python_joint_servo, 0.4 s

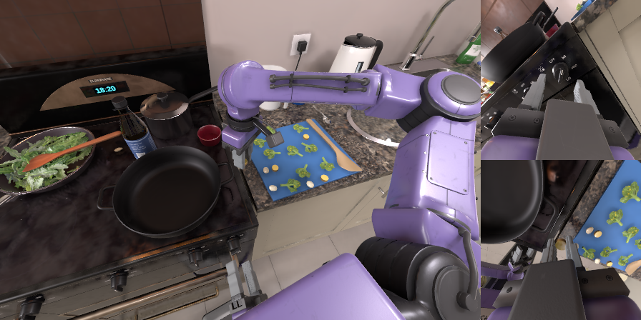R joints 119 55 75 118 -35 -111 67, 425 -189 1038, 0 -1 -100, 50 -87 0, 21. L joints -12 12 94 105 106 -90 64, 238 -90 848, 99 -17 0, -11 -63 -77, 56. Torso joints 733. Base. Head -26 50. Camera 119 -34 1445, 58 -28 -77, -44 -90 0
right.servo_j([2.081, 0.959, 1.307, 2.062, -0.618, -1.930, 1.169])
right.gripper.move(0.021)
left.servo_j([-0.209, 0.217, 1.644, 1.840, 1.854, -1.577, 1.125])
left.gripper.move(0.056)
torso.move(0.733)
base.move(0.000, 0.000, 0.000)
head.move(-0.452, 0.872)

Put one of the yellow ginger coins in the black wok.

right.servo_j([1.936, 0.640, 1.347, 1.932, -0.749, -1.770, 1.204])
right.gripper.move(0.018)
left.servo_j([-0.209, 0.218, 1.644, 1.839, 1.854, -1.576, 1.125])
head.move(-0.451, 0.871)
